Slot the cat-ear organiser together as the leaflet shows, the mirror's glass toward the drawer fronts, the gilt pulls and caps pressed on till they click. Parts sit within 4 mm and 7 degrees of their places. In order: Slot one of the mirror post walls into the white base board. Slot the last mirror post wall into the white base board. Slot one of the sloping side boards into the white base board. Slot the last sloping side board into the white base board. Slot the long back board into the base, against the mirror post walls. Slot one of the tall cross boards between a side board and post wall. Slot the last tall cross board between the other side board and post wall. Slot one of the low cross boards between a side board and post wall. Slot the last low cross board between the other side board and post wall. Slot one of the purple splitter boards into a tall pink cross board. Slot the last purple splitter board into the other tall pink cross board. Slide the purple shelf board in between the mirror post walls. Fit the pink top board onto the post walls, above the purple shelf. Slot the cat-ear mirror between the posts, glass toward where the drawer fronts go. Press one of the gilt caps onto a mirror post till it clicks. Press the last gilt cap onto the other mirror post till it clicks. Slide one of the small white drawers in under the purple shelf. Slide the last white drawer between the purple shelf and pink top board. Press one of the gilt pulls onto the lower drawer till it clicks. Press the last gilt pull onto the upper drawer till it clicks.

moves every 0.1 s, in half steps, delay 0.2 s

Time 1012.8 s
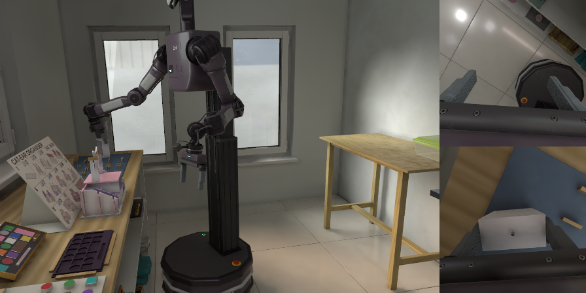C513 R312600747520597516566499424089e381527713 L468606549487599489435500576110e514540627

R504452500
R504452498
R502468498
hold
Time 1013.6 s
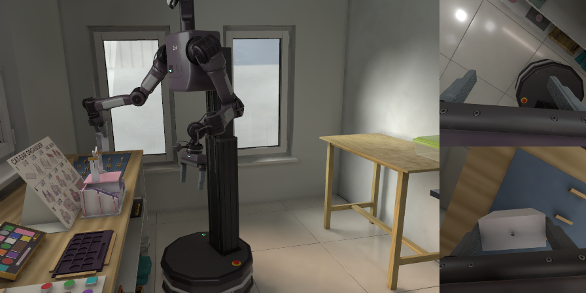C513 R311591747520597516566499424089e382528717 L468606549487599489435500576110e514540627

hold
B500502499
B499507497
B497515494
B495524491
B494532488
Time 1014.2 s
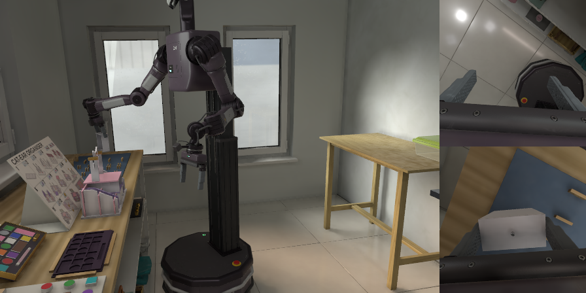C513 R313591747520597516565499424089e385528716 L468606548487599489436501577110e516540624

B493539485
B492545482
B491551480
B491556478
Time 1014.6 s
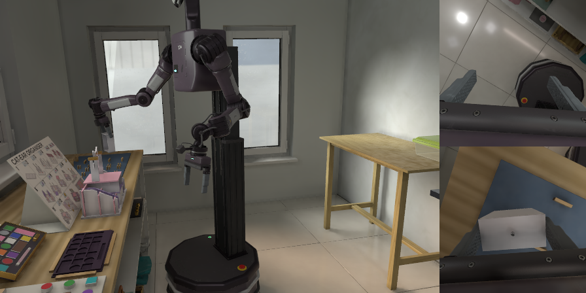C513 R327591741520597515562499422089e399528707 L474606536487599489439500579110e525540609

B490560476
B489564475
B489566474
B489568473
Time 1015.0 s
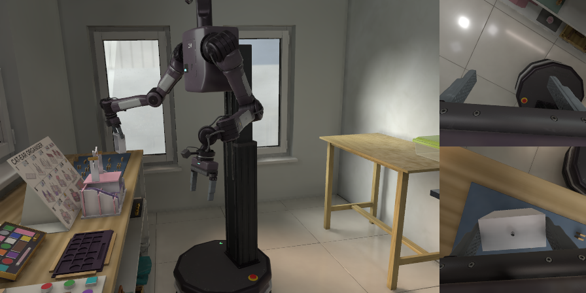C513 R349591732522597514556499417089e419528691 L481606517486599490445500583110e538540585

B488569472
B488569473
B489568473
B489565474
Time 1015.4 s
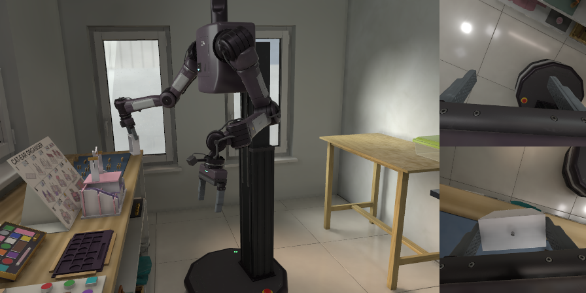C513 R375591718523597512549499413089e441528672 L489606493485599492452500588110e551540556

B490562476
B490558478
B491553479
B492548481
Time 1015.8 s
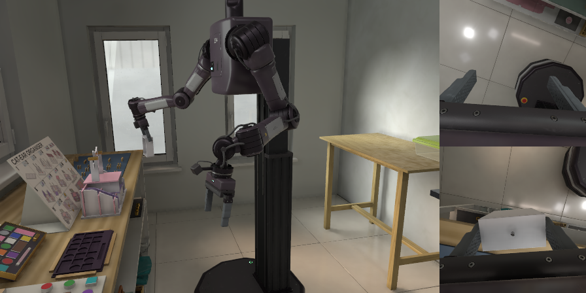C513 R398590703523597510542499409089e459528653 L494606469485599493459500591110e561540529

B493541483
B493534486
B495527489
B497519493
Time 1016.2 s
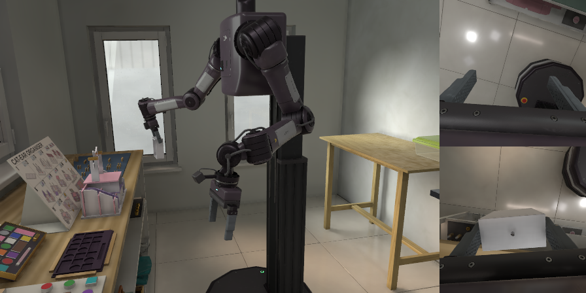C513 R413590691524597509537500407089e471528639 L496606453484599494464500593110e566540510

B498511496
hold
hold
hold
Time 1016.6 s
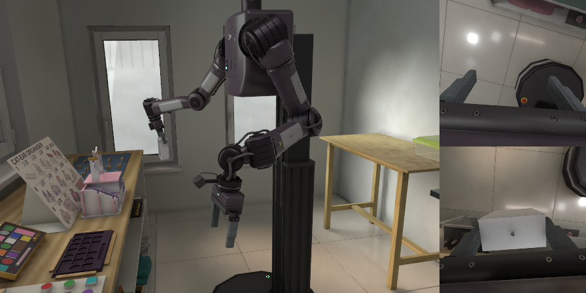C513 R419590687524597509535500406089e475528635 L497606447484599494466500594110e567540504

hold
hold
hold
hold
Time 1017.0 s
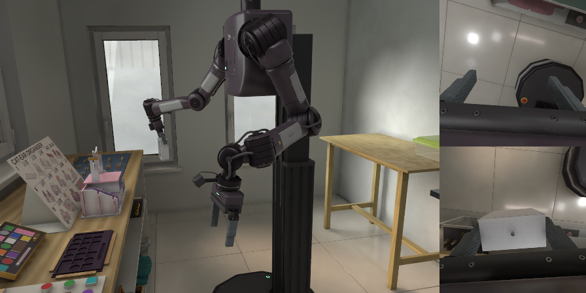C513 R418591688524597508535499406089e475528635 L497606448484599494466500594110e567540504

hold
hold
R499486484507484502500
R495474468511466503500
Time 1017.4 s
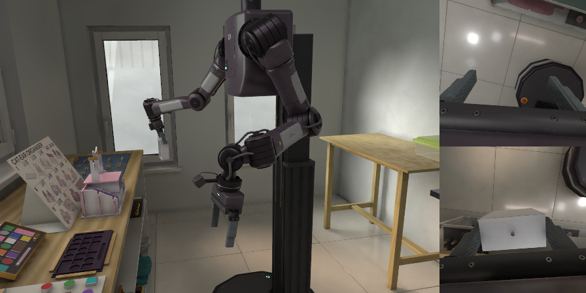C513 R418591687524597509535499406089e475528635 L497606447484599494466500594110e567540504

R492468452516452504500
R490462445521444506500
R488462441521442506500
R486460439521442506500
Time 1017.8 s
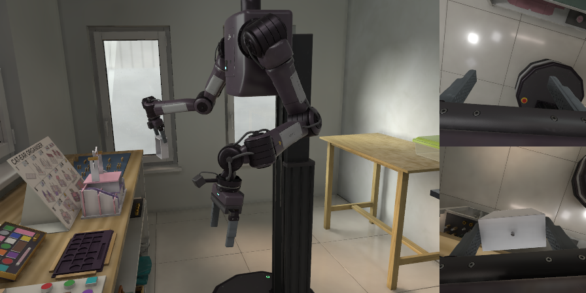C513 R417586682519596521555508417089e483533635 L497606447484599494466500594110e567540504

R482460441521442506500
R483460438521440506500
R483460436521440506500
R483458436521442506500
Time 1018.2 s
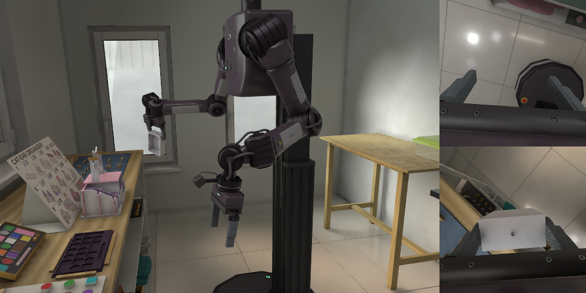C513 R413577667497590543587524457089e499536640 L497606447484599494466500594110e567540504

R483458436523442508500
R483458436523442508500
R482458434521442506500
R484458432521440506500
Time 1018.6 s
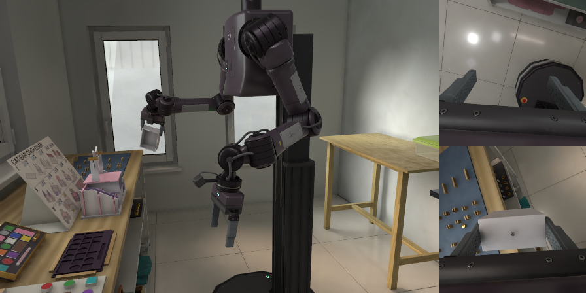C513 R409568653471581550595532504089e507534645 L497606447484599494466500594110e567540504

R483460430521440508500
R483458430521442508500
R485458429521442506500
R485458429521440506500
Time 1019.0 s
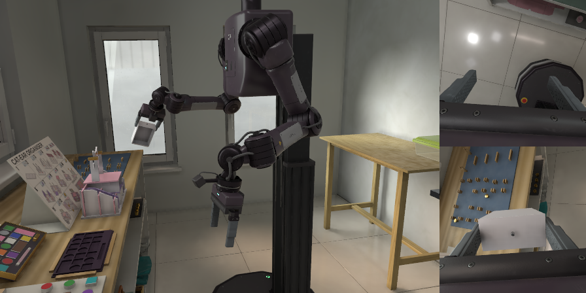C513 R404559638445571544581532550089e514535645 L497606447484599494466500594110e567540504

R486458427521440508500e550526450
R488458426521440508500
R488460426521442508500
R488462424521442508500
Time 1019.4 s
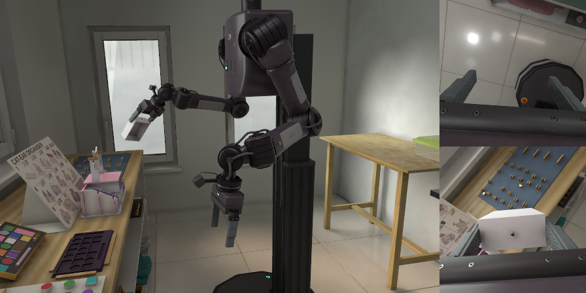C513 R401550622426562525548523585089e524540634 L497606447484599494466500594110e567540504

R490466426523442506500
R496472430526442505500
R504486438533446507500
R509500447540452507500
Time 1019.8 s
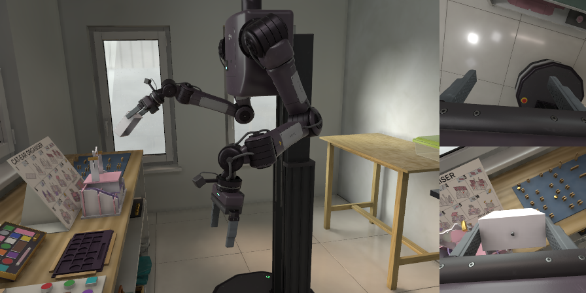C513 R398542606417556500505507600089e525545621 L497606447484599494466500594110e567540504

R517516459546460507500
R520528471548468508500
R516522485531482505500
hold
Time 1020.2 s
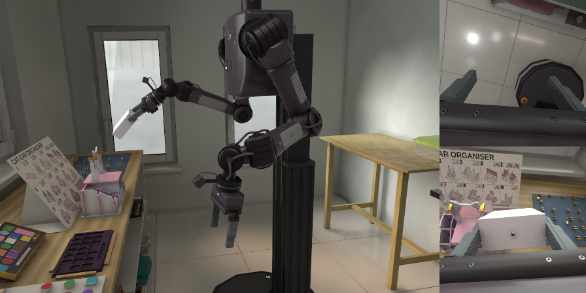C513 R401544595417554489472475593089e526539636 L497606447484599494466500594110e567540504

hold
hold
hold
hold
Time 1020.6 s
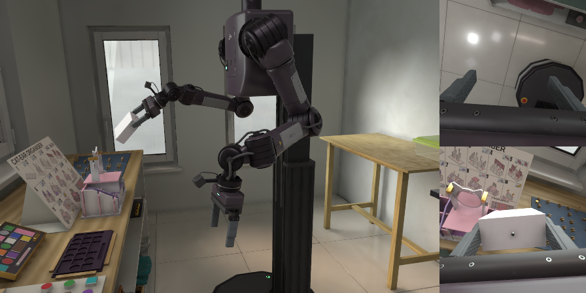C513 R402546593416554490468467589089e526538638 L497606447484599494466500594110e567540504

R503498503
hold
hold
hold
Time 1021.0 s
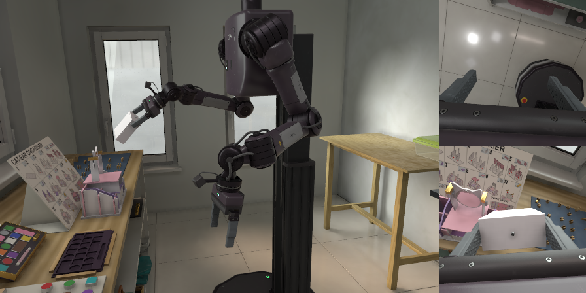C513 R402546594416554490468467589089e526538638 L497606447484599494466500594110e567540504

R505506496509496503500
R510516491520490504500
R515522489527486506500
R517526488534484509500
R523536485545480509500
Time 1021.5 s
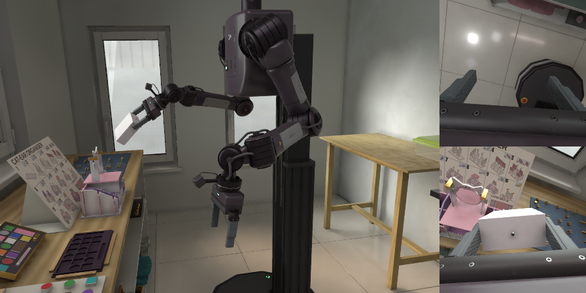C513 R403548592416553491464457583089e526534644 L497606447484599494466500594110e567540504

R527542479553478511500
R529546479555476510500
R529544479557474510500
R529544479558474512500
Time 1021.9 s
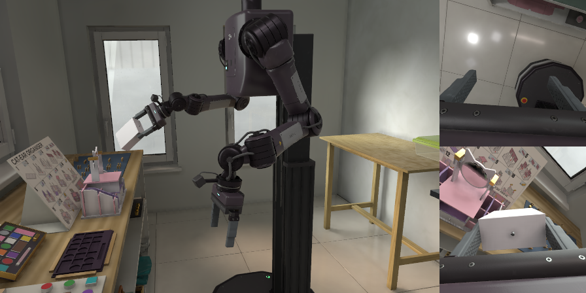C513 R408557589413549496457430557089e520530651 L497606447484599494466500594110e567540504

R529544479558474512500
R528544477556474512500
R528544477556474512500
R528544477558474512500
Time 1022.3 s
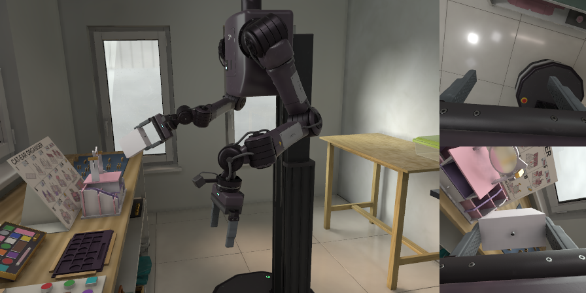C513 R414567584410543498457411512089e518532648 L497606447484599494466500594110e567540504

R528544477557474510500
R528546477557474510500
R528546475555474510500
R528544475556474512500
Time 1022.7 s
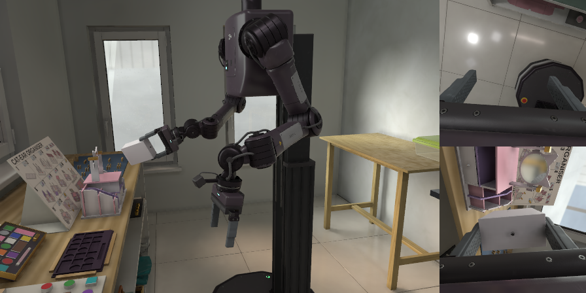C513 R420578579407536497467412465089e518535644 L497606447484599494466500594110e567540504

R530546476556474512500
R530546476555474510500
R528544477557474510500
R530546474557474510500
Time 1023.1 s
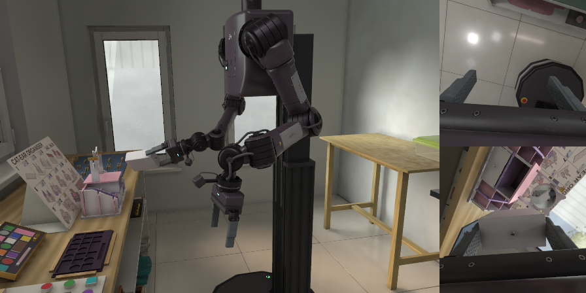C513 R426588573405530493485434426089e517538640 L497606447484599494466500594110e567540504

R530546474555474510500
R526544475553474511500
R519542480551476510500
R488534487540482509500
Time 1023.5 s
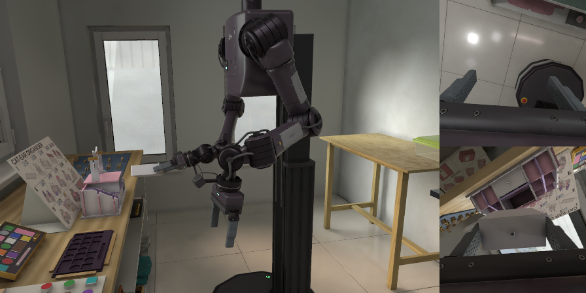C513 R431598568405527486506471404089e516540636 L497606447484599494466500594110e567540504

R458524498529488506500
R449512503
R456502505504498499500
R471498507
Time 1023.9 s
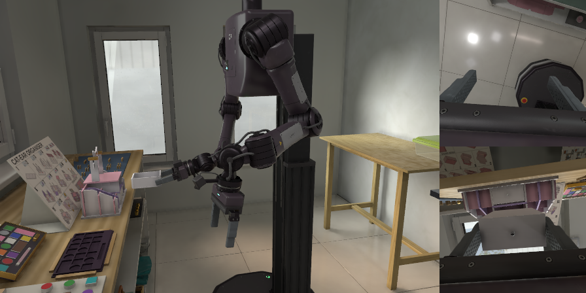C513 R427605565405526482519499402089e510542633 L497606447484599494466500594110e567540504

R485496505
R496498501
hold
hold
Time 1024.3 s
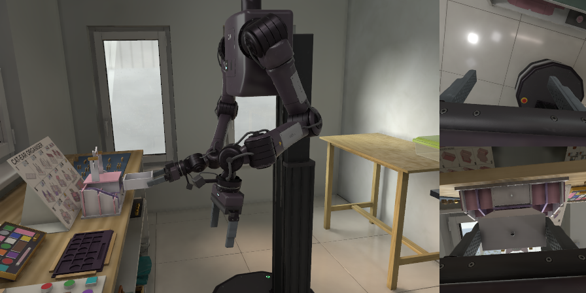C513 R421605566405527482519500402089e508541633 L497606447484599494466500594110e567540504

R500498500499500502500
R498498499
R496500499
R496500499
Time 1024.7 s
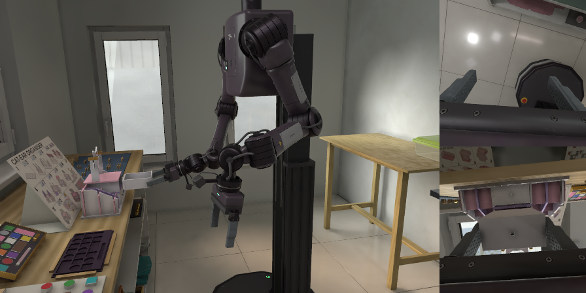C513 R420605566405526481519499402089e508541633 L497606447484599494466500594110e567540504

R496498501
R496498501
R498498499
R498498499
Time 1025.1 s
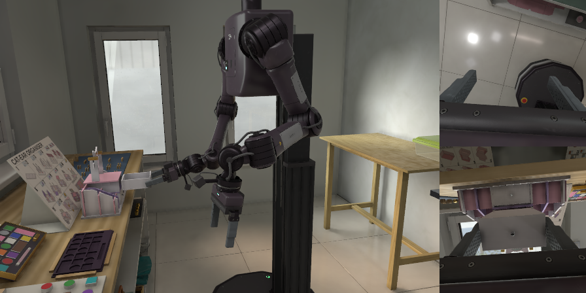C513 R419605566405526482519499402089e508542633 L497606447484599494466500594110e567540504

R498498499
R496498499
hold
R498498501
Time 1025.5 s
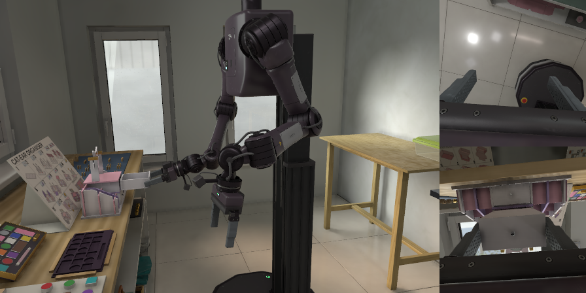C513 R418605566405526482519499402089e507542632 L497606447484599494466500594110e567540504

R498498501
R496498499
R496500499
R496500499
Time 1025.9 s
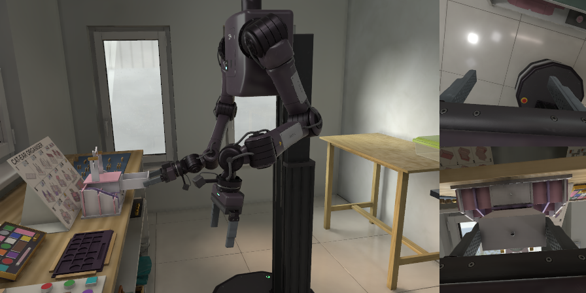C513 R417605566405526482519500402089e506542632 L497606447484599494466500594110e567540504

R496498501
R498498501
R498498501
R500498500
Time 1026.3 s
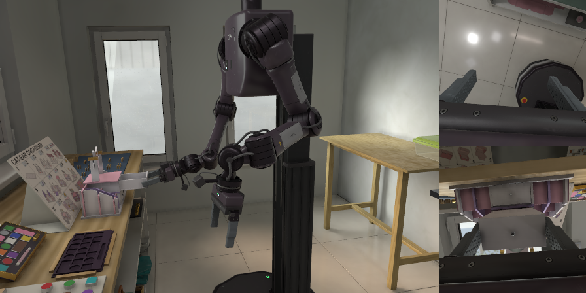C513 R416605565405526482519499402089e506542632 L497606447484599494466500594110e567540504

hold
hold
R491498498
R482498497
R478498496
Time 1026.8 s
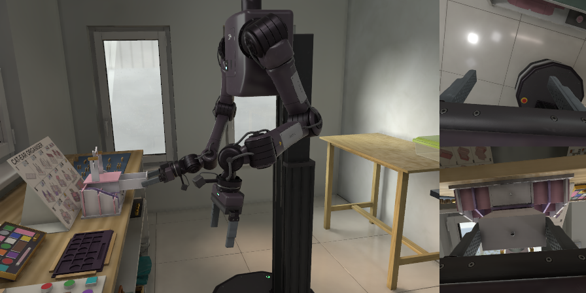C513 R416605565405526481519499402089e506542631 L497606447484599494466500594110e567540504

R480498496
R480500496
R478500496
R478498496
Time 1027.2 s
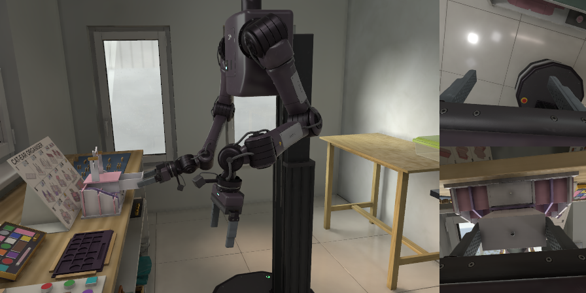C513 R411605564405526482519499402089e503542629 L497606447484599494466500594110e567540504

R480500496
R480500496
R478498496
R478500496
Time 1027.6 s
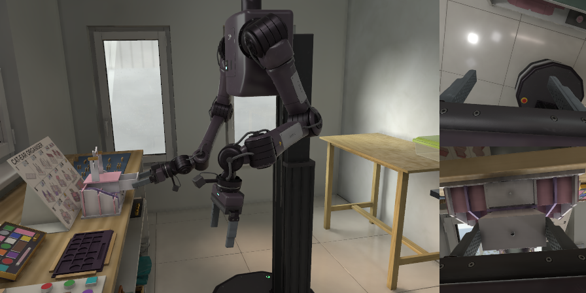C513 R405606563405526482519500402089e501543627 L497606447484599494466500594110e567540504

R480500496
R480498496
R480500498
R487500498
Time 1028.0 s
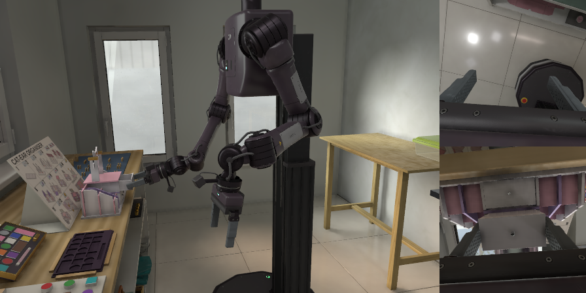C513 R400606562405526482519499402089e498543625 L497606447484599494466500594110e567540504

R493498498
R496496499
R498498501
R500500500
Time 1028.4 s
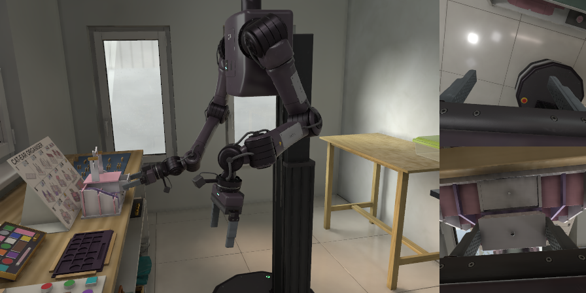C513 R397606562405526482519500402089e497543624 L497606447484599494466500594110e567540504

hold
hold
hold
R501498502500500500521
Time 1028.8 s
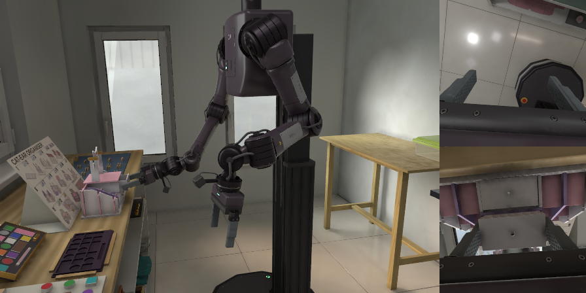C513 R397606562405526482519500402089e496543624 L497606447484599494466500594110e567540504

hold
hold
hold
hold
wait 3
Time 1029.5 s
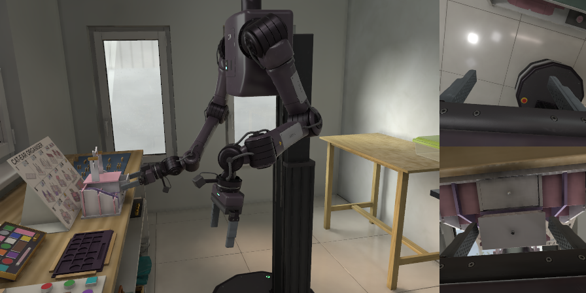C513 R397606562405526482519500402110e496543624 L497606447484599494466500594110e567540504

R511500501
R524502503
R533504505
R531502507
R525502505
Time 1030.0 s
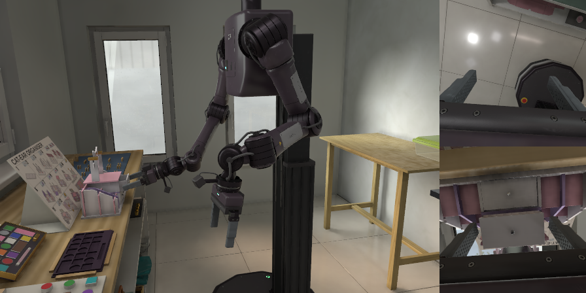C513 R400606562405526482519499402110e499543625 L497606447484599494466500594110e567540504

R511500503
hold
R501498502500500500460
R501498502500500500460
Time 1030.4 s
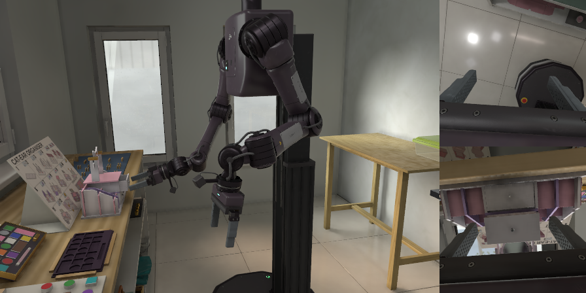C513 R404607563405526481519499402110e500543626 L497606447484599494466500594110e567540504

R502500501500500500460
hold
R502498499498500501460
R500498500500500500473
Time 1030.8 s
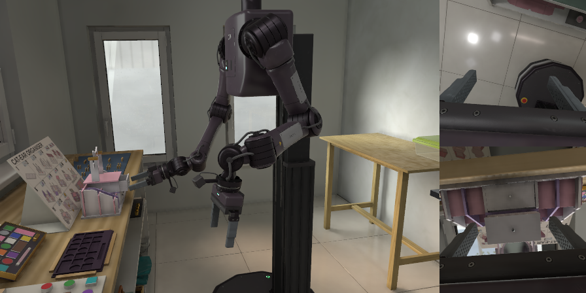C513 R404607563405526481519499402098e500543626 L497606447484599494466500594110e567540504

hold
hold
hold
R496498499
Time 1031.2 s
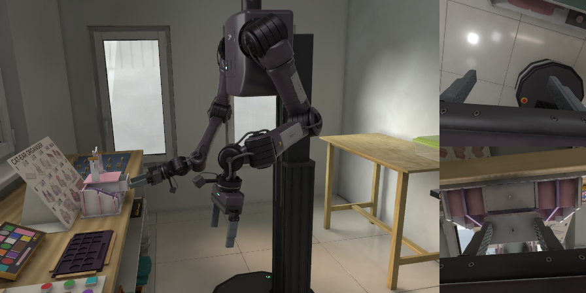C513 R404607563405526481519499402064e500543626 L497606447484599494466500594110e567540504

R491498498
R487498498
R487498498
R487500498
R489500497
